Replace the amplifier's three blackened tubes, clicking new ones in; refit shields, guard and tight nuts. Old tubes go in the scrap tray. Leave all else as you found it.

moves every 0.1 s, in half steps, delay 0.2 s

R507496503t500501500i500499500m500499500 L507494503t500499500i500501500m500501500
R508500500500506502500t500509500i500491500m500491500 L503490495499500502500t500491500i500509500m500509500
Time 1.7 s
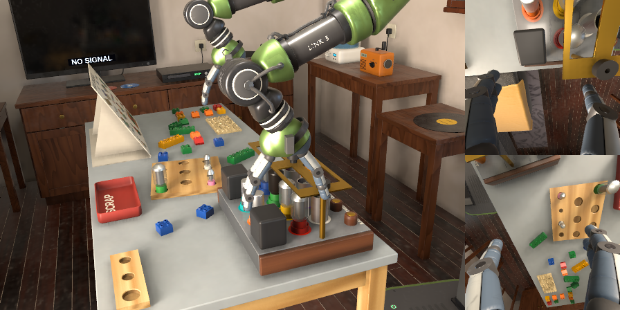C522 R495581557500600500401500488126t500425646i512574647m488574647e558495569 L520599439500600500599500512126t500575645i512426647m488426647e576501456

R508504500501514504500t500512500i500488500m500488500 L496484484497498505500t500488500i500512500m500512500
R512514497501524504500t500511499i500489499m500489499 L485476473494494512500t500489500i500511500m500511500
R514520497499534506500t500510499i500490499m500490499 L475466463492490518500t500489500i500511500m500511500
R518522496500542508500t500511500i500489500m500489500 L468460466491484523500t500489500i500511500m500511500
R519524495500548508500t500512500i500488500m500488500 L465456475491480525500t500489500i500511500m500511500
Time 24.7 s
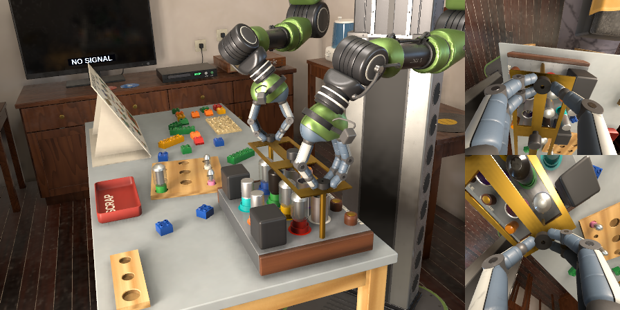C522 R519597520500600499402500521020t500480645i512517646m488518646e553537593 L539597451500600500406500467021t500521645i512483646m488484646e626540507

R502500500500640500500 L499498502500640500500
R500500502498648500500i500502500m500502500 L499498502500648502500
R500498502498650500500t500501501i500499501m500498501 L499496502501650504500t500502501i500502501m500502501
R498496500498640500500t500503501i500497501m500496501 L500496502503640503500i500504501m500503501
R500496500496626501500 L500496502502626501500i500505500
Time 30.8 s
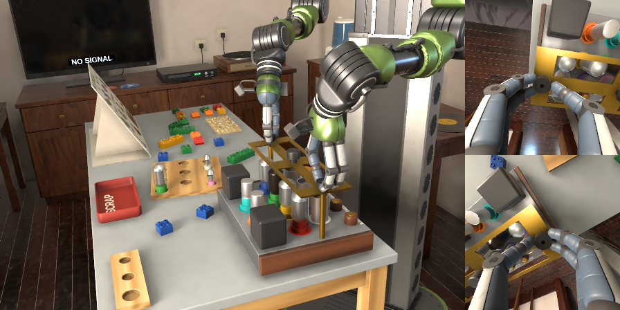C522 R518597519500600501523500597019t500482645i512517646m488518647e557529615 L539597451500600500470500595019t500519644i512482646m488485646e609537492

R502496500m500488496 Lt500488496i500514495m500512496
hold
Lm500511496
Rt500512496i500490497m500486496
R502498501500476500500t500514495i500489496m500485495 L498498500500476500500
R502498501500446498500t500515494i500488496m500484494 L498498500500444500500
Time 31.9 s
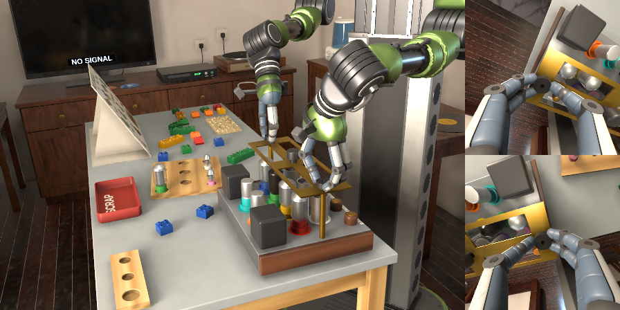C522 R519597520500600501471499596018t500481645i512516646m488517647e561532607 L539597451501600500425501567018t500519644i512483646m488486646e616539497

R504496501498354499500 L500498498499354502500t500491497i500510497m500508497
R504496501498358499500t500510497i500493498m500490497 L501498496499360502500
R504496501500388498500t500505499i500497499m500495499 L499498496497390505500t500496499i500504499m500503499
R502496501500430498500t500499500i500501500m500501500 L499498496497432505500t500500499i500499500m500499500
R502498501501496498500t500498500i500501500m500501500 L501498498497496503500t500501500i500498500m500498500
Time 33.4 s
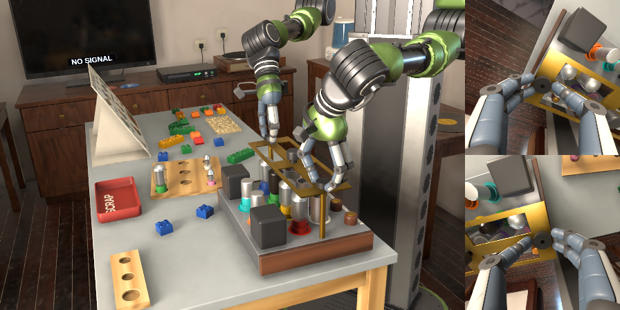C522 R519597520501600502502498600029t500476645i512522646m488523647e560530611 L539597451500600499450501586027t500523644i512478646m488481646e612538494

R501498498496508501500t500505500i500495500m500494500 L502498501502508500500t500496500i500504500m500504500
R504498501498460500500i500498500m500499500 L502498501500460500500t500495500i500505500m500501500
R504498501500424500500t500505498i500497498m500495498 L502498501500424500500t500495500i500501500
R504498501500396500500t500509496i500493497m500492497 L500498500500394500500t500496499i500503499m500505499
R504498499500374500500t500508497i500495498m500494498 L500500500500374500500t500490496i500508497m500510497
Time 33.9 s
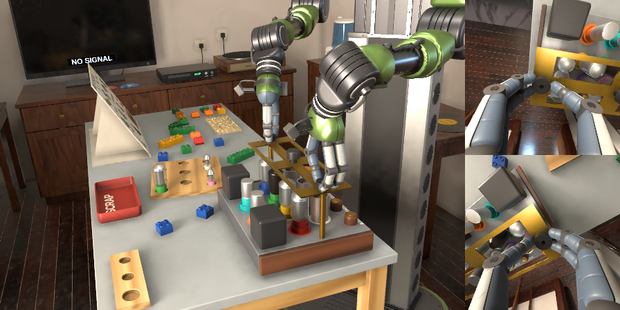C522 R518597520500600501506499600021t500480646i512518647m488519647e560530613 L539597451500600500454500589021t500520646i512482647m488482647e612537493

R504498499498360499500t500509497 L500500500500358500500t500484492i500513495m500514494
R504498501498352499500t500510497i500495499m500493498 L500498500498352500500t500483493m500513495
R504496501497352497500t500512496i500494498m500492497 L501498498499352502500t500483493i500512496m500513495
R504498501500354498500 L501496498499356502500
R504496501500380498500t500506498i500497499m500496499 L501496498497382505500t500491497i500506498m500506498
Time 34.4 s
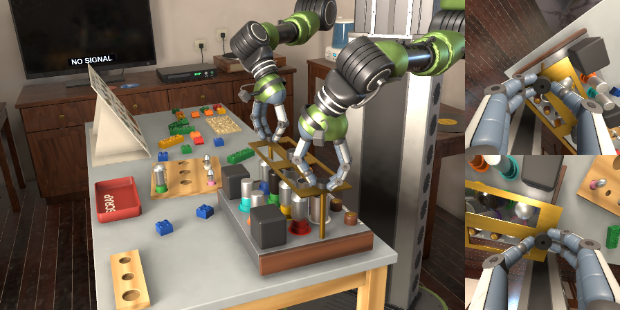C522 R519597520499600500425499566019t500481645i512516646m488518646e558535599 L539597451502600500401502516018t500519645i512483646m488485646e622540503

R502496501500420498500t500499500i500501500m500500501 L501496498497422503500t500499500i500499500m500499500
R502498501500482498500t500498500i500502500m500501500 L502496500497482503500t500501500i500498500m500499500
R502498501502546500500t500497500i500503500m500502500 L502498500498546500500t500503500i500497500m500498500
R502498500502598500500t500497500i500503500m500504499 L502500501500596500500t500503500i500497500m500497500
R502498500500628500500t500498500 L502500501500628500500
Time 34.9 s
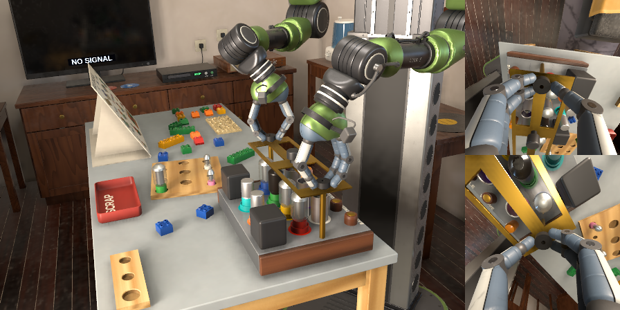C522 R519597520500600500404500527023t500479645i512518646m488520647e554537594 L539597451501600500404500473023t500522645i512481646m488482647e626540506

R500498500498644500500i500502500 L500498502500644502500t500502500
R500498500498648500500t500499500i500502500 L499496504500650502500t500501500i500498500m500497500
R500498500498646500500t500504500i500496500m500496500 L499496502503648503500i500505500m500505500
R500498500498632500500i500496500 L499496502502634501500i500505500m500505500
R500498500497620503500t500504500 L500498502502620501500m500505500
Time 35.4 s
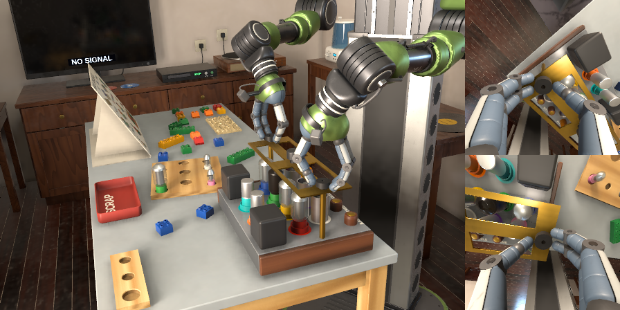C522 R519597520500600502464498593027t500477645i512521646m488522646e561532606 L539597451501600499421501561028t500524645i512479646m488480647e617539499

R500498498497594503500t500499500i500499500m500496500 L501498504502596500500t500498500i500501500m500501500
R500496498495560503500t500502499m500499500 L501498504502562500500t500493498i500504498m500504498
R502496500496530501500t500509497i500495498m500495498 Lt500487496i500509497m500509497
R502498500t500515495i500490497m500490497 Lt500484494i500513495m500512495
Rt500516494i500487495m500487495 Lt500487495m500512495
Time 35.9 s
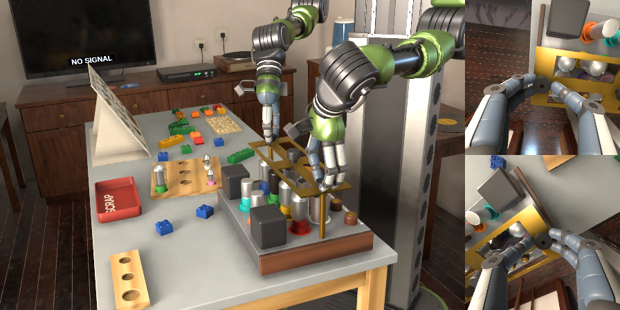C522 R518597519500600500523500597021t500481645i512518646m488519646e558529614 L539597451500600500471500596020t500520644i512482646m488484646e609537492

Rt500513495i500489496m500488496 Lt500487495i500515495m500513495
Rt500514494i500488495m500487495
R502498501500496500500 L500496502500496500500
R502498501500470500500i500488496 L500496500498470500500i500514495
R505498503500440500500 L498496500498438500500
R505498503500410500500t500511496i500490497m500490497 L498498500498408500500
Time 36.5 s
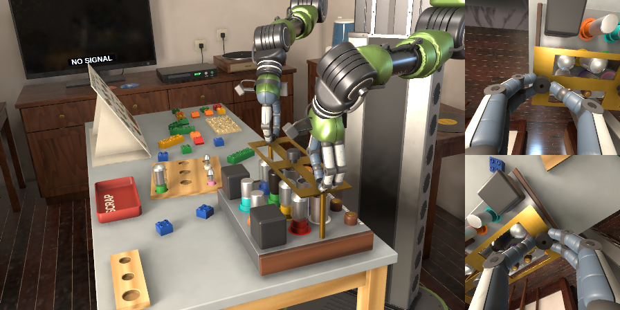C522 R518597519500600500522500598018t500482644i512517646m488518646e558529614 L539597451500600500469500595018t500519644i512483646m488485646e609537492

R505498503498386500500t500510496i500492497m500491497 L498498500498384500500
R504498501498366499500t500513496i500491497m500491497 L498496499499366502500t500489496i500512496m500511496
R504498501498354499500t500515495i500490497m500490497 L500496498499356502500t500490497i500511496m500509497
R504498501498350499500t500516494i500489496m500490496 L500498498499352502500t500488496i500512496m500511496
R504498501500354498500t500513495i500491497m500491497 L500498498499354502500t500489497i500510497m500509497
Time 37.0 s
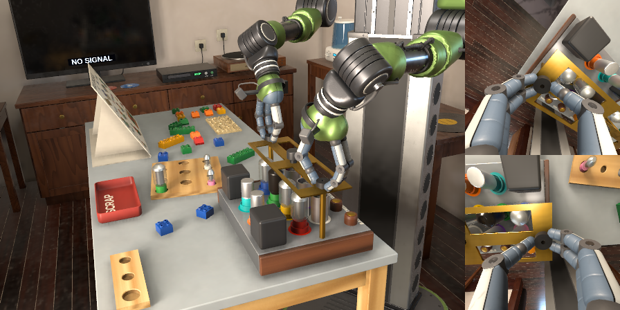C522 R519597520499600501449499586018t500481645i512517646m488517646e561533604 L539597451501600500412501547018t500520644i512484646m488485646e619539500

R503498503500364498500t500511496i500492497m500492497 L499498496499362502500t500490497i500509497m500508497
R502498501501398496500t500504499i500497499m500497499 L499496496499396504500t500496499i500503499m500503499
R502498501501442498500t500499500i500501500m500501500 L499498496497442505500t500501500i500499500m500499500
R502498501501510498500t500498500i500502500m500502500 L501498498499510502500t500502500i500498500m500498500
R502498500500568500500t500497500i500503500m500503500 L502498500498570500500t500504500i500498500m500498500
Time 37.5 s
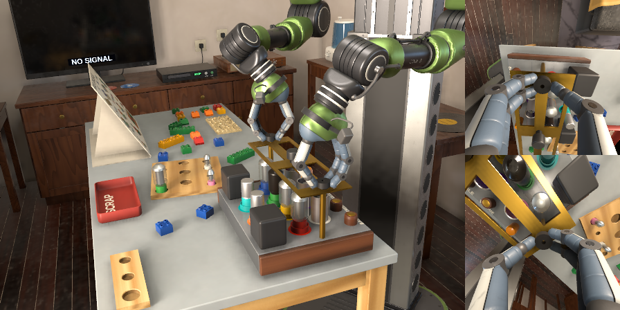C522 R519597520500600499402500521020t500480645i512518646m488518646e553537593 L539597451500600501406500467020t500520644i512482647m488484647e626540507

R502498500500612500500 L504500501498614499500i500498499m500499499
R500498500500636500500 L503498503498638500500t500501500
R500498502500646500500 L501498504500648502500t500499500i500497500m500495500
R500498502498650500500t500499500i500502500m500502500 L499496502502650501500
R500498500498640500500 L499498502502642501500
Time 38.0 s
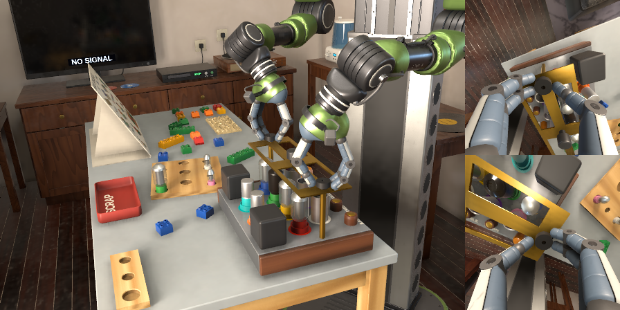C522 R519597520500600501436499577026t500478645i512521646m488521646e560534601 L539597451501600499406501533027t500524644i512479646m488481646e621539502

R500498500497628503500t500499500 L500496502502628501500t500500501
R500496498497612503500t500501500i500498500m500498500 L500498502502614501500t500500501i500502500m500502500
R501496498495582503500t500504500i500496500m500496500 L501498504502584501500t500497501i500504500m500504500
R501496496494548501500 L501498504502550500500t500496500i500504500m500504500
R502498500498498500500t500504500i500496500m500496500 L502498501500498500500t500495500i500504500m500504500
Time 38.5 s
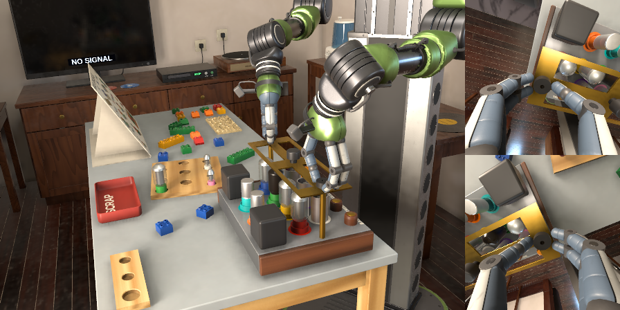C522 R518597520500600501516499599026t500478645i512521646m488521646e558530614 L539597451499600500464500593026t500522645i512479646m488479646e610537492

R502498501500454500500t500504500i500496500m500496500 L502498500500452500500t500498500i500501500m500501500
R504498501500418500500t500502500i500499500m500499500 L502498500500416500500t500495498i500504499m500503499
R504500501500390500500t500508497i500495498m500495498 L502498500500390500500t500488495i500508497m500508497
R506500501498370499500t500515493i500490496m500491496 L502498500500370500500t500483492i500512495m500513495
R504498499498356499500t500517493i500489496m500490496 L500498500500356500500t500484493i500510496m500511496
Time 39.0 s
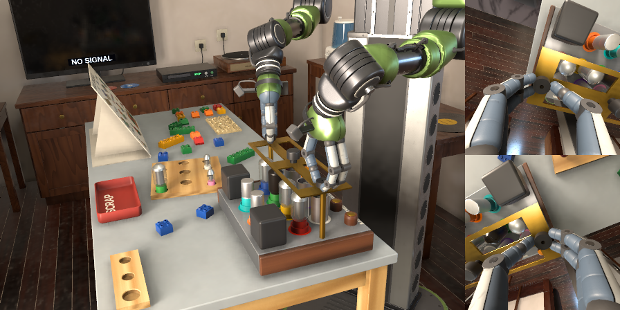C522 R519597520500600501489499599020t500480645i512518646m488517646e561530610 L539597451500600500439500580019t500519645i512483646m488482646e614538495

R504496501498350499500i500489497m500490497 L502498500499350502500t500484494i500510497m500511497
R504496501498352499500i500489496 L501496498499352502500m500510497
R502496501500358498500t500514495i500490497m500491497 L501496498497358503500t500486495i500509497m500509497
R502496501499388496500t500506498i500495499m500496499 L501496498497388503500t500493498i500504499m500504499
R502496501501430498500t500499500i500501500m500501500 L502498500497430503500t500500499i500499500m500499500
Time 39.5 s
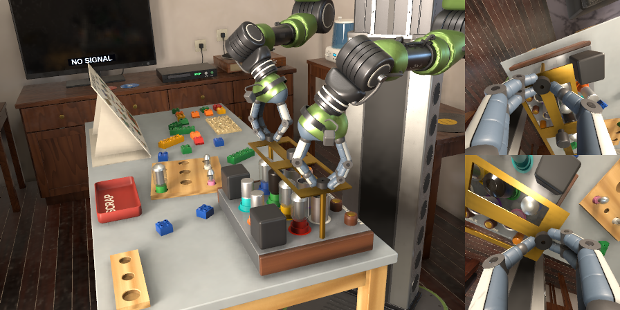C522 R519597520499600500411499546017t500482644i512517646m488516645e556536597 L539597451502600501400502493018t500519645i512484646m488484646e624540505

R502498501500496498500t500498500i500502500m500502500 L502498500499496502500t500501500i500498500m500498500
R502498500500558500500t500497500i500503500m500503500 L502498501500558502500t500503500i500497500m500497500
R502498500500606500500 L502498501500606500500
R502498500500632500500 L500498502500632502500i500498500
R502498500500644500500 L501498504500646502500
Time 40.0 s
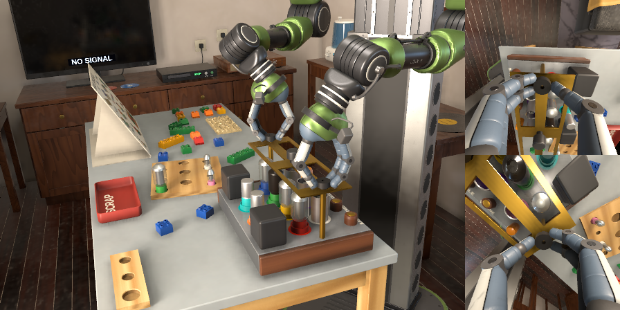C522 R519597520500600500410500544024t500479645i512520646m488519646e556536596 L539597451501600500400501491025t500522645i512481646m488481646e624540505

R500498500498650500500 L499498502501650504500
R500498500498644500500t500503501i500496501m500501501 L499496502501644504500t500501501i500503501m500504501
R500498500496630501500i500496500 L500496502502630501500
R500498500497616503500t500501501i500495500 L500496502502618501500i500504500m500504500
R500498500497588503500t500504498i500498499m500496499 L501498504502590500500t500496499i500502499m500502499
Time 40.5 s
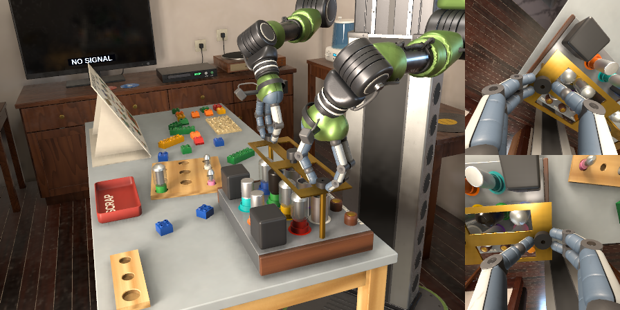C522 R519597520501600502486498599023t500479646i512518647m488521647e561531609 L539597451500600499436501577025t500524646i512482647m488482647e614538496

R500496498496554501500t500510495i500494497m500491497 L501498504502556500500t500490497i500506498m500505498
R502498500496526501500t500516493i500489495m500487495 Lt500485494i500510496m500509496
Rt500513494 Lt500485494i500513495m500512495
Rt500508497i500491497m500493498
Rt500509497m500492498 Lt500492498i500510497m500509497
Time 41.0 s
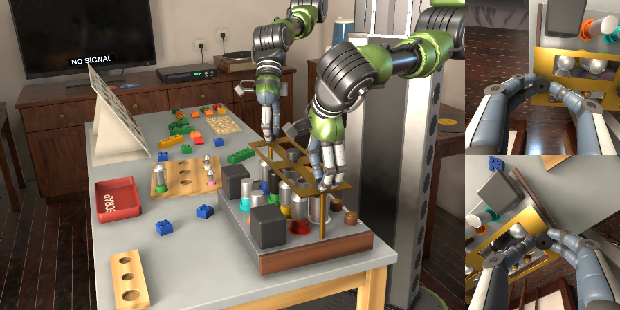C522 R518597519500600500525500597017t500483644i512516646m488517645e557529615 L539597451500600500472500596017t500518644i512483646m488485646e609537491

Rt500511497i500490497m500491498 Lt500490497i500511497m500510497
R502496500500492500500t500514495i500488496m500489497 L500496502500492500500
R504496501500464500500 L500498500500464500500t500488496i500512496m500511496
R504496501500432500500i500487495m500489496 L500498500498432500500t500486495i500514495m500513495
R504496501500404500500t500510496i500490496m500492497 L500498500498404500500
R504496501498380500500t500510497i500491497 L500498500499380502500t500490496i500510496m500509496
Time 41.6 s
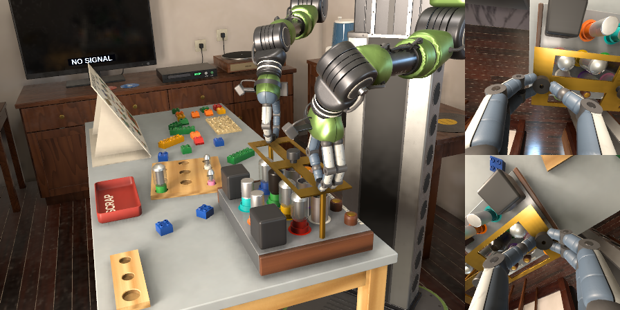C522 R518597519500600500516500599017t500482644i512516646m488517646e559530613 L539597451500600500463500593017t500518644i512483646m488485646e611537493

R506496501498364499500t500512495i500490496m500491497 L500498500500364502500t500491497i500508497m500508497
R504496501498354499500t500514495i500489496m500491497 L500498498500354502500
R504496501498352499500 L500498498499352502500
R504496501500354498500 L500496498499356502500t500488496i500509497m500509497
R504496501500368498500t500509497i500492497m500494498 L500496498497370503500t500491497i500507498m500507498
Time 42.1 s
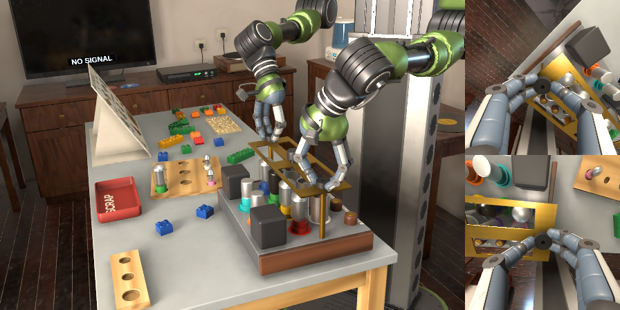C522 R519597520499600500437499578017t500482644i512516646m488516646e559534600 L539597451501600500406501533017t500519645i512484646m488485646e621540503

R504496501501404498500t500503499i500498499m500498499 L500496498499406504500t500498499i500502499m500502499
R502496501501454498500t500499500i500501500m500501500 L500498500499456502500t500501500i500499500m500499500
R502496501501522498500t500497500i500502500m500502500 L502498500499522502500t500502500i500498500m500498500
R502498500500580500500t500496500i500503500m500503500 L502500501498578500500t500504500i500497500m500497500
R502498500500620500500 L503500503500618500500t500504500
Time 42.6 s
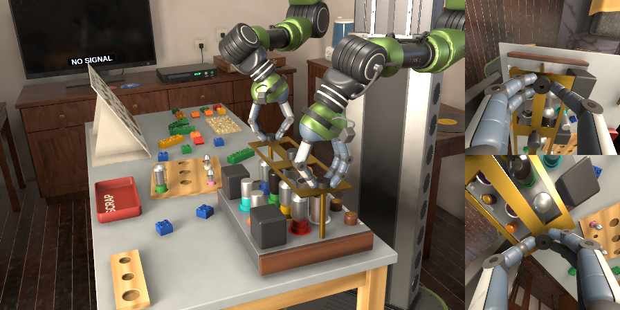C522 R519597520500600500402500520020t500481645i512518646m488518646e553537593 L539597451500600500406500467020t500520645i512482647m488483647e626540506

R502498501500638500500t500499500 L501498504500640500500m500498500
R500498502498648500500 L501496504500650502500t500500501i500497500m500496500
R500498500498650500500i500501500m500501500 L499496502501650504500t500500501i500497500m500496500
R498498500498640500500i500502500 L499496502503640503500
R500498500496626501500t500499500i500502500 L500498502502626501500
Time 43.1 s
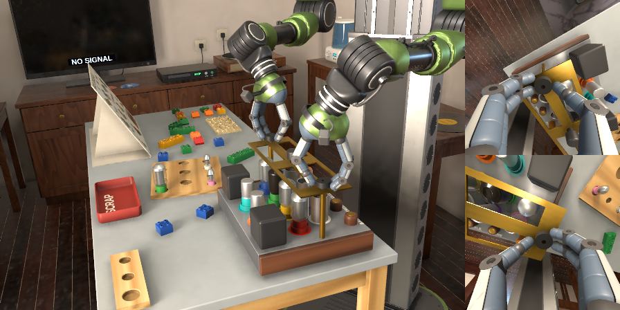C522 R519597520500600501448499585025t500478645i512520646m488521646e561533605 L539597451501600499411502546028t500524645i512479647m488479646e618539499

R500498498497608503500t500502501i500496500m500497500 L500498502502610500500t500496500i500505500m500504500
R501496498495576503500t500503501m500496500 L500498502502578500500t500495500m500505500
R501496498497540503500 L500496502502540500500t500495500i500505500m500505500
R502498500498488500500t500505500i500496500m500496500 L502496501502488500500t500499500i500505500m500505500
R504498501500444500500t500503499i500498499m500499500 L502496501500444500500t500494498i500505498m500504499
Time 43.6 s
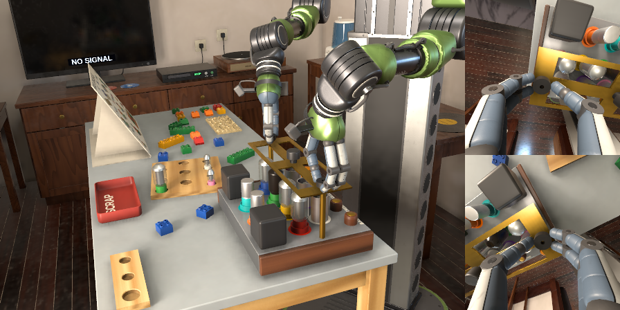C522 R518597520500600501521499598022t500480645i512518647m488519646e557529615 L539597451499600500469500595023t500521646i512481647m488481647e609537492

R504498499500412500500t500507497i500495498m500496498 L502496500500410500500t500488495i500509496m500508497
R504498499498386500500t500511495i500492497m500493497 L500496500500384500500t500482492i500512495m500511495
R504496499498366499500 L500494500500378500500
R504494499498354499500t500512495i500491497m500492497 L500494502500406502500i500513496m500511496
R504492501497358497500t500513495i500490496m500491497 Lt500484494i500513495
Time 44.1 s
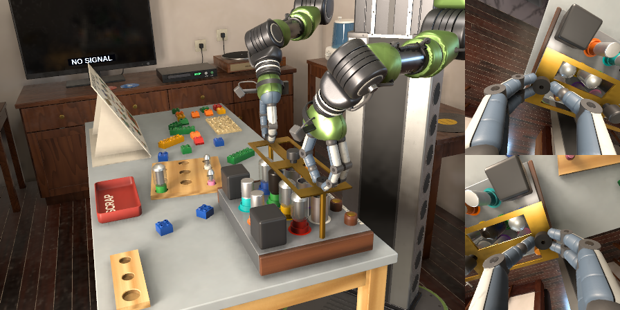C522 R519597520499600501477498597018t500482645i512516646m488517646e561532607 L539597451501600500430500571018t500518645i512483646m488483646e616539498

R502492501497398497500t500514495i500488496m500489497 Li500514495
Lt500490497i500510497m500508498
R502496500500478498500m500489496
hold
R502500501t500508497i500492497m500492497 Lm500508497
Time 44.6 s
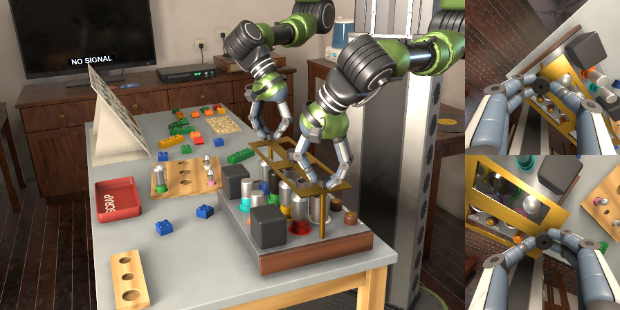C522 R519596519500600500418501557017t500483644i512517646m488517646e558535597 L539596451500600500411500545019t500518645i512482647m488483646e619539501

hold
hold
hold
L502500500
R502500500 L502500500
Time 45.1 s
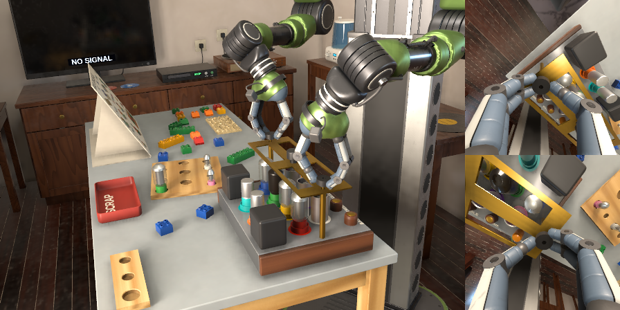C522 R519596519501600500417501555017t500483644i512517646m488517646e557536597 L539596451500600500411500545019t500518645i512482647m488483646e619539501

L502500500
hold
Rt500509497i500491497
Rt500508497
hold
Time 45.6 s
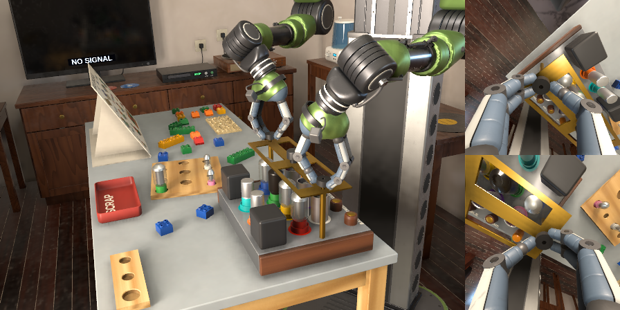C522 R519596519501600500417501556017t500483644i512517646m488517646e557536597 L539596451500600500411500545019t500518645i512482647m488483646e619539500

Rt500509497i500490497m500491497
R502494500t500511496i500489496m500489496 L502494500
R502484500t500513495i500487495m500488495 L502486500
R500476500 L500476500
R498470499500500502500 L496470501500502498500
R479472488t500508498i500492498m500493498 L476472502500508498500
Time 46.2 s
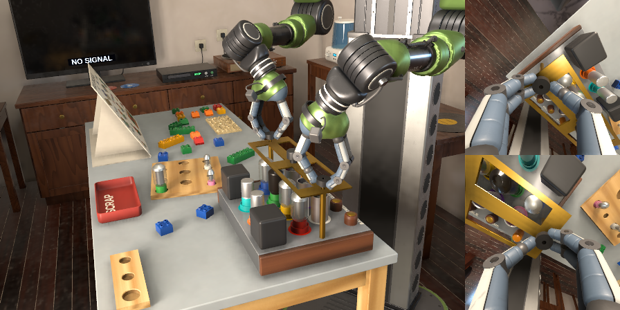C522 R519595519501600500417501555017t500483644i512516646m488517645e557536597 L539595451500600500411500545019t500518645i512482647m488483646e619539500

R454480472 L445478502500514500500
R424494454t500508497i500492497 L412494500500520500500
R404510442t500509497 L389510499500526500500
R400532439500498500500 L385532498500528500500
R409554445 L393552500500530500500i500511496m500508497
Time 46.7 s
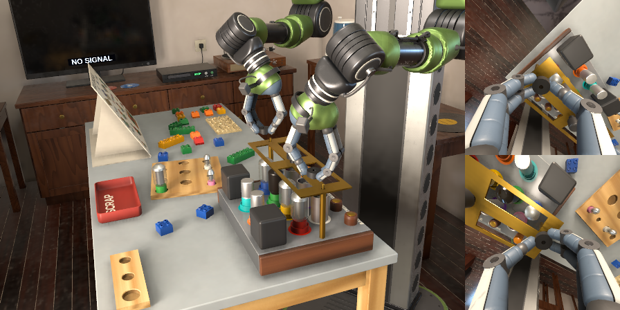C522 R511591514500600500417500555017t500482645i512516646m488517646e551538588 L530591451500600500415500552019t500518645i512482647m488483646e610537494

R431566461 L420566502500526502500t500487495i500513495m500510496
R460568477t500511496i500491497m500491497 L451568503500522502500t500485495i500514495m500511496
R481560490t500512495i500490496m500490496 L478560503499516502500
R495548497t500513495i500489496m500489496 L494548501
R500534500t500506498i500495498m500495498 L502534501t500493498i500507498m500505499
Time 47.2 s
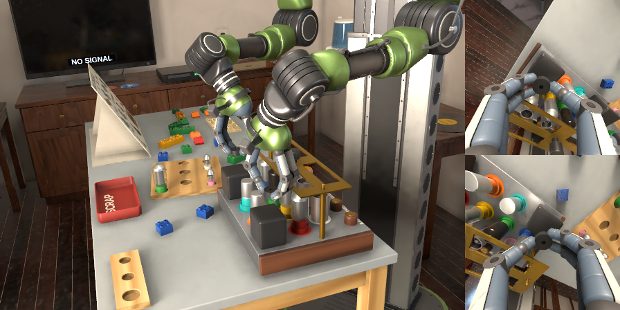C522 R496603505501600500416500555017t500482645i512516646m488517646e541540576 L512603450501600500425500567018t500518645i512482646m488483646e595532486

R502522500t500499500i500501500m500501500 L502520501t500501500i500500501m500499500
Rt500498500i500502500m500502500 L502510500t500502500i500498500m500498500
Rt500497500i500503500m500503500 L500504500t500503500i500497500m500497500
Rt500496500i500503500m500504500 Lt500503499i500496499m500497499
Rt500495500i500506500m500505500 Lt500505500i500495500m500495500
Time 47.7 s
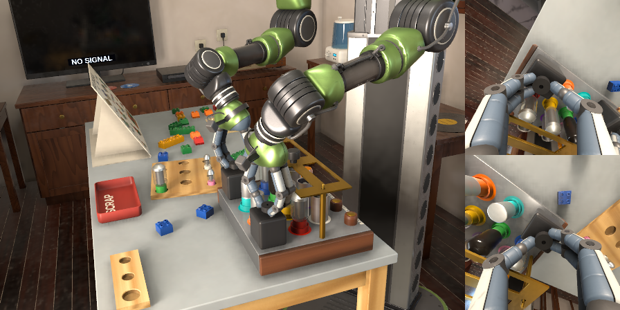C522 R496609505500600500416500555021t500480645i512518646m488519646e541540576 L512609450500600499427500569023t500521645i512481647m488481646e594531485

Li500496500
Rt500497501m500503501 Lm500496501
R502496501t500497501i500503501m500503501 L502494501500498500500t500505501i500495500m500494501
R502480501498506500500 L504478499500494500500t500505500i500495500m500494500
R506462499498512500500i500501500 L505458497500486500500t500504500
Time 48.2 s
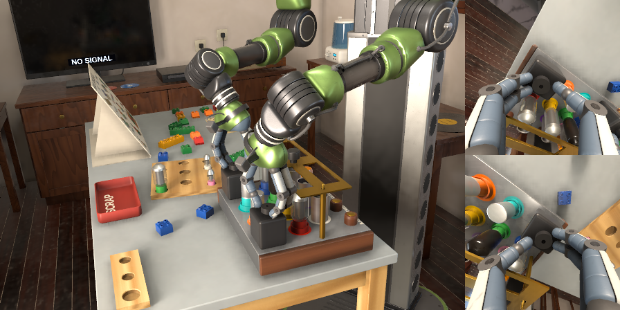C522 R496609505500600500416500555032t500475645i512524646m488524646e541540576 L511609450500600499427500569033t500526645i512475647m488476647e594531485

R515442494500524500500 L515438484500474500500
R527432485500534500500 L526428471500464500500
R544430477500542500500 L543430453500456500500
R558436468500546500500 L551438439500452500500
R567444462500548500500 L559452429500450500500
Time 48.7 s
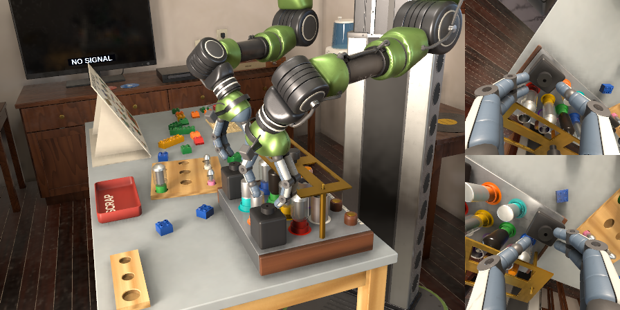C522 R498600503500600500424500565035t500473646i512525646m488526647e544540579 L514599447500600499418500557043t500530645i512471647m488471646e599533487

R572452457500548500500 L562464424500450500500
R576460456498548500500 L564478422500450500500
R578466455498548499500 L563488420500450500500
R582472454498548499500 L562508424500450500500
R582478454498548499500 L556526434500452500500
